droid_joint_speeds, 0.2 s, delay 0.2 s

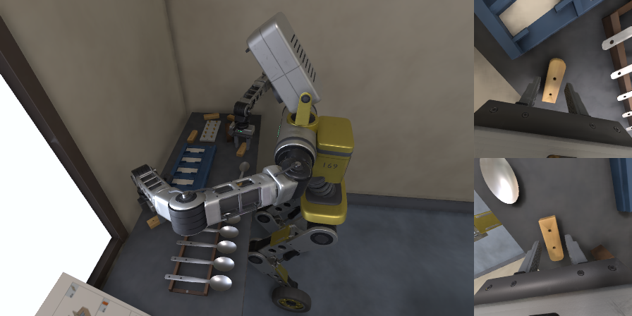R joints 86 62 -98 137 -100 83 -8, 297 -205 32, 0 0 -100, 99 -12 0, 47. L joints 99 44 -114 83 -81 74 -89, 510 263 33, 0 0 -100, -80 59 0, 48. Torso joints 318. Base. Camera 68 722 792, 20 -72 -66, -97 -24 -3

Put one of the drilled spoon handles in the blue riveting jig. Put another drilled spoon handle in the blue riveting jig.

[-0.03, -0.01, -0.01, -0.01, -0.03, -0.02, 0.03, 0.57, -0.02, -0.01, 0.00, -0.01, -0.01, -0.02, 0.00, 0.56, 0.000, 0.000, 0.000, 0.00]
